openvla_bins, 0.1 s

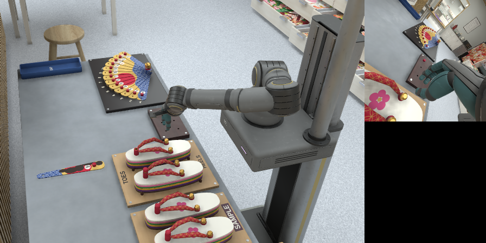R -53 12 1449, -5 78 62, -19 -62 76, 19, tips 12 24 104, 20 55 106, 5 55 105. Base. Camera 984, 5 -80 -60

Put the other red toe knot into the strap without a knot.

125 118 142 127 135 133 59 128 128 128 128 128 128 128 128 128 128 128 128
